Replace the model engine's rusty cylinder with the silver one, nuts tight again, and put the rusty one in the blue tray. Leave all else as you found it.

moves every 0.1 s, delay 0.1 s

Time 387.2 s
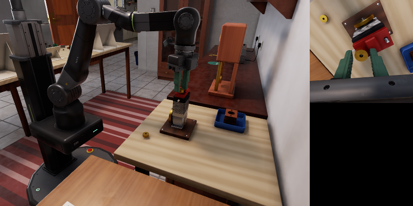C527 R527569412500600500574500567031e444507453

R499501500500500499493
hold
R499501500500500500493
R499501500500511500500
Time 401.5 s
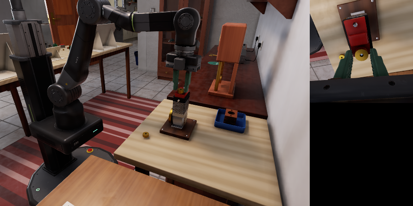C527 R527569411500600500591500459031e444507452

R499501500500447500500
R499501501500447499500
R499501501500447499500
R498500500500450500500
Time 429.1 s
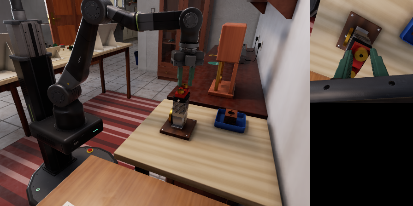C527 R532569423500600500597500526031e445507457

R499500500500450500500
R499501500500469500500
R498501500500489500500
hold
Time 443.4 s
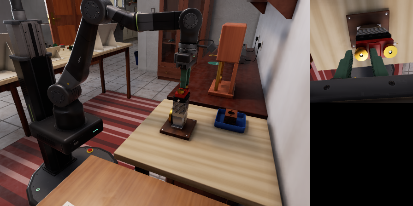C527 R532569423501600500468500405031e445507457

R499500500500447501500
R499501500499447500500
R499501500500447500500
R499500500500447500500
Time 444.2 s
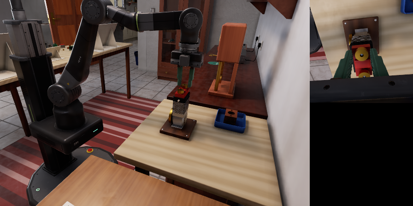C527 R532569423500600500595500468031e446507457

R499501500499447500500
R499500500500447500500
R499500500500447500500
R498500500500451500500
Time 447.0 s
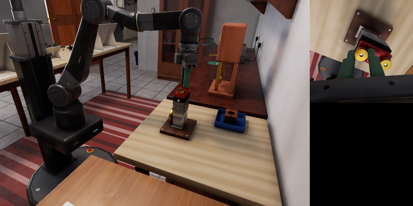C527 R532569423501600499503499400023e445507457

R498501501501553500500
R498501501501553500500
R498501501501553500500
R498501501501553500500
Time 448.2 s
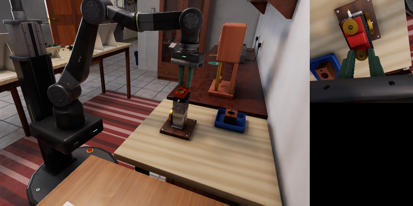C527 R532569423500600499427500568023e446507457

R499501501500554499500
R499501501500550499500
R499501501500531500500
R499501501500511500500
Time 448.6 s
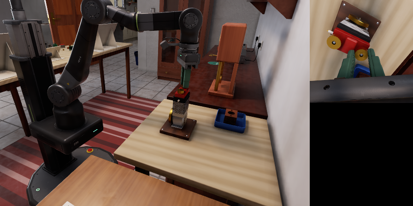C527 R532569423500600499491501600023e445507457

hold
hold
R499501501500500500515
R499501501500500500508
hold
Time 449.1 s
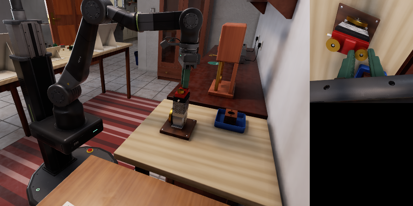C527 R532569423500600499496501600025e446507457

hold
hold
hold
R499500499500488499500
R499500499500467500500
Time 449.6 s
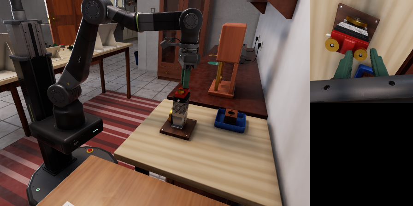C527 R532570424500600499495501600031e446507457

R499500500500453500500
R499501500500448500500
R498500500500447500500
R499501500500447500500
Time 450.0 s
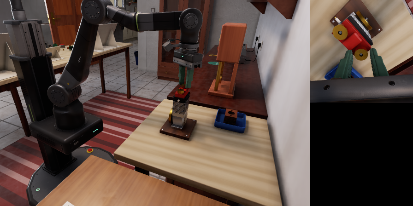C527 R532569423500600499440501580031e445507457

R499501500500447500500
R499501500500447500500
R499500500500447500500
R499500500500447500500
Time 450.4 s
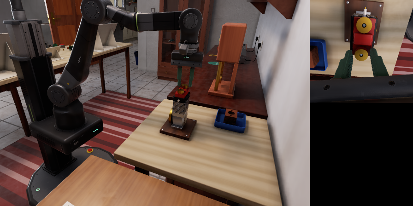C527 R532570423501600500401501514031e445507457

R499501500500447501500
R499501500499447500500
R499500501499447500500
R498499501500447500500
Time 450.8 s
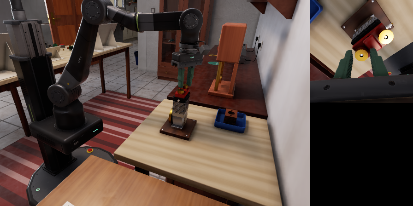C527 R532570423500600500420500440031e446507457

R499501500500447500500
R499501499500447500500
R498500500500447500500
R499500500500447500500
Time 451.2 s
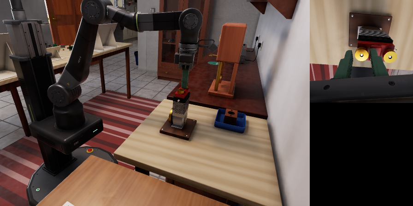C527 R532570423500600500486500401031e445507457

R499501500499447500500
R499501500499447500500
R499500500500447500500
R499500500500447500500
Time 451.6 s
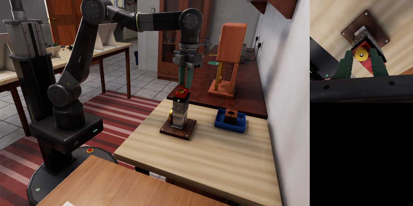C527 R532570423500600500560500420031e445507457

R499501500500447500500
R498500501499447500500
R498500500499447500500
R499500500500447500500
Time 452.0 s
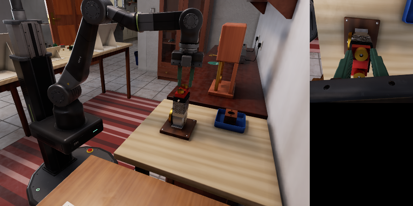C527 R532570423500600500599500486031e445507457

R499501499500447500500
R499501500500447500500
R499500500500458500500
R499500500500479500500
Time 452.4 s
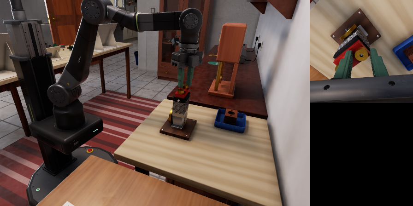C527 R532569423500600500580500560031e445507457

hold
hold
R499501500500500500469
hold
hold
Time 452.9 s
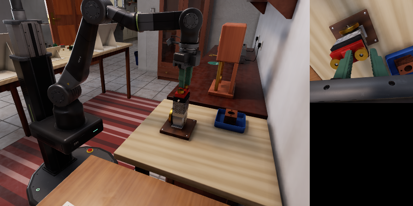C527 R532569423500600500567500574031e446507457

hold
hold
hold
R499500501500513499500
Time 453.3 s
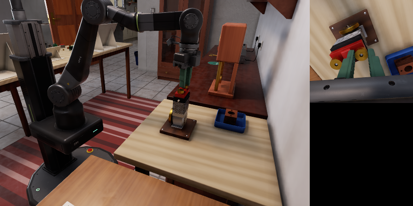C527 R532570423500600500567500574023e446507457

R499500501500535499500
R499500501500550500500
R499500500501555500500
R499500500501555499500
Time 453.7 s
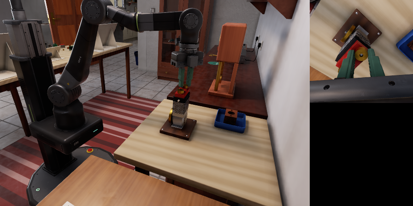C527 R532570423500600499596500530023e446507457

R499500500500556499500
R499500501500556500500
R499500501500556500500
R499500501500555499500
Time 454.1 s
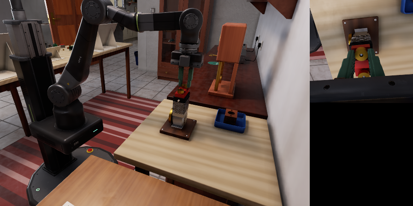C527 R532570423500600500587500450023e446507457

R499500501500555499500
R499500500500556499500
R499500500500556500500
R499500500500556499500
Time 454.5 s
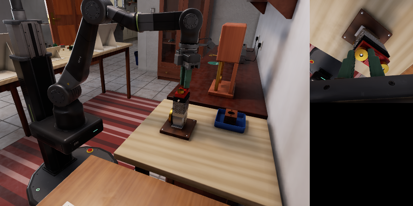C527 R532570423500600500522500403023e445507457

R499500501500556499500
R499500501500556499500
R499500501501555500500
R499500501501555500500
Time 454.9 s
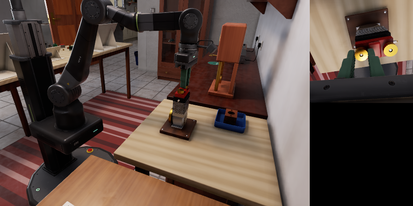C527 R532570423500600499443500418023e445507457

R499500500501556499500
R499500500500551499500
R499500500500543499500
R499500501500537500500
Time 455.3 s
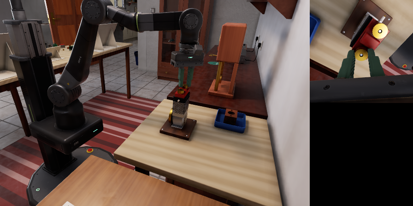C527 R532570423500600499402500480023e446507457

R499500501501534500500
R499500500500534499500
R499500499500534499500
R498500500500526500500
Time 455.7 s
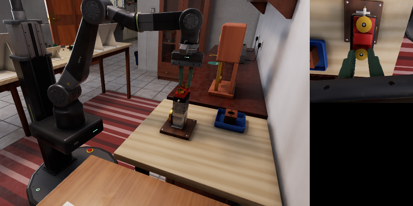C527 R532570424500600500405500530022e446507457

R498500500500513500500
hold
hold
R498500500500510500500
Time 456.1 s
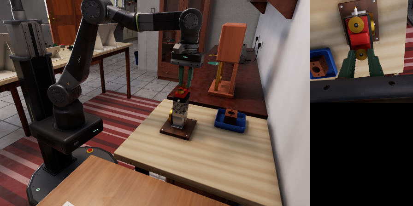C527 R532570423500600500411500546021e445507457

R498500500500518500500
R498500500500521500500
R498500500500520500500
R498500500500513500500
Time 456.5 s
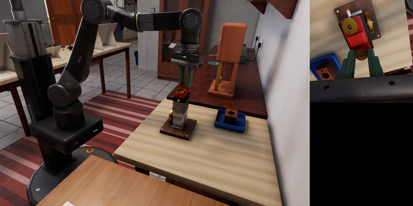C527 R532570423500600499423501564022e445507457

R498501500500506500500
hold
hold
R498501500500501500514
R498501500500501500513
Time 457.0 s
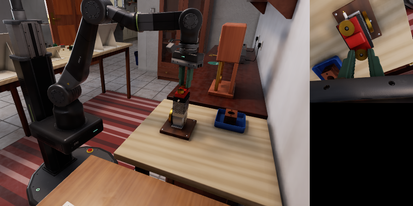C527 R532570423501600499428501570022e445507457

hold
hold
R499500500
hold
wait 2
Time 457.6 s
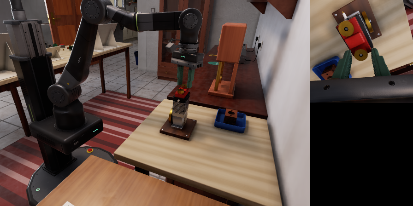C527 R532570423500600499429501570035e445507457

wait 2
R499493500
R498484500500498501520
R494478500496489503500
R490476499492479506540
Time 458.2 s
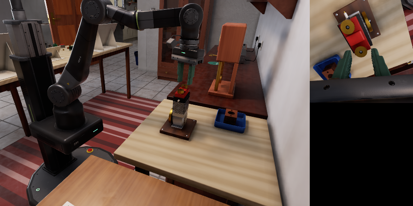C527 R531565423499600499427500568035e445507457

R483474498488473507540
R477475498487469507540
R472477498486468505540
R471481498485469504539
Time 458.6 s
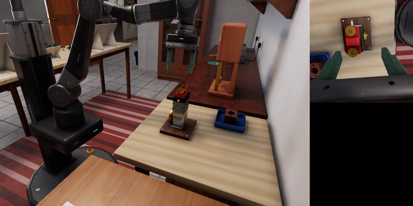C527 R524554423494598480406501533082e441504461

R470484498485470502500
R472487499486471500500
R475489499488475499500
R480492500490479499500
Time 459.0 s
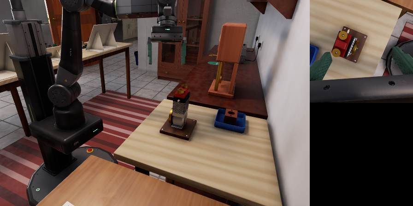C527 R512547422505591459401501489110e422496466

R486495500492485499500
R491497500495490499500
R495499500498495499500
hold
